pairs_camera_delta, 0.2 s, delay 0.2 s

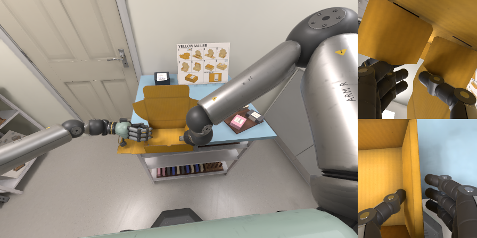R 62 99 613, -3 23 97, 100 -5 4, 27, tips 0 -26 145, 23 20 146, 0 20 146, -23 19 146. L -148 56 598, 97 9 23, -17 -43 89, 15, tips 0 11 140, 23 -24 147, 0 -22 146, -23 -22 146. Base. Head -6 47. Camera 550, 0 -68 -73

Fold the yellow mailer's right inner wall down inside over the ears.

R: position x=+4 y=+1 z=+0 rotation rx=-0.6 ry=-3.2 rz=+0.2 grip=-17 thumb thumb_x=+0 thumb_y=+11 thumb_z=-4 index index_x=+0 index_y=-4 index_z=-1 middle middle_x=+0 middle_y=-4 middle_z=-1 ring ring_x=+0 ring_y=-4 ring_z=-1 | L: position x=-3 y=+6 z=+9 rotation rx=+0.1 ry=-0.7 rz=-0.2 grip=+12 thumb thumb_x=+0 thumb_y=+12 thumb_z=+4 index index_x=+0 index_y=+2 index_z=+0 middle middle_x=+0 middle_y=+0 middle_z=+0 ring ring_x=+0 ring_y=+1 ring_z=+0 | base forward=+0 left=+0 turn_left=+0.0
